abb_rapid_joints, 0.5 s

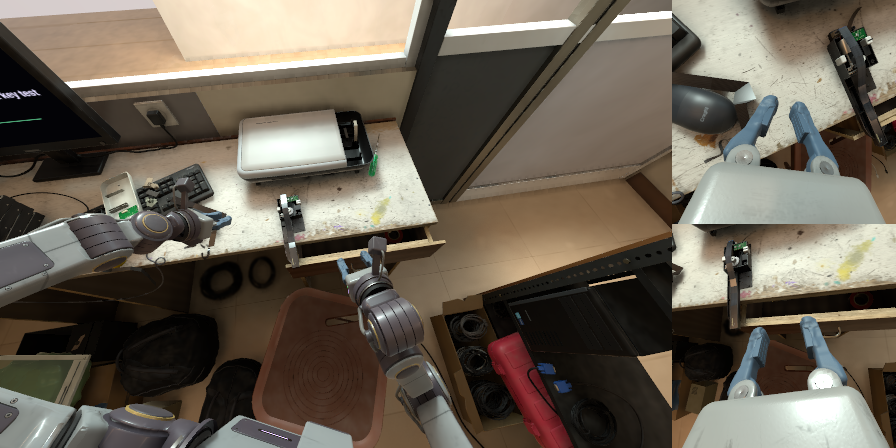R joints 27 -5 138 131 -15 105 1, 373 14 869, 64 42 -64, 54 -84 0, 36. L joints 169 45 -16 121 8 -2 -53, 416 363 828, 63 -12 -77, -19 -98 0, 14. Torso joints 303. Base. Camera 222 15 1326, 45 11 -89, 24 -97 0
T_ROB_R: MoveAbsJ [27.0,-4.6,138.1,130.8,-15.0,105.2,1.2], vmax, fine, tool0;
T_ROB_R: g_MoveTo 36.0;
T_ROB_L: MoveAbsJ [168.9,44.5,-16.3,121.2,7.6,-1.5,-53.3], vmax, fine, tool0;
T_ROB_L: g_MoveTo 14.0;
Set_torso [302.8];
Set_base [0.0,0.0,0.0];

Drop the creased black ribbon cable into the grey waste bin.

T_ROB_R: MoveAbsJ [30.8,-2.4,148.0,134.8,-32.0,114.7,-22.4], vmax, fine, tool0;
T_ROB_L: MoveAbsJ [162.5,33.1,-27.8,129.4,-1.8,16.5,-33.0], vmax, fine, tool0;
Set_base [0.0,-0.1,0.0];
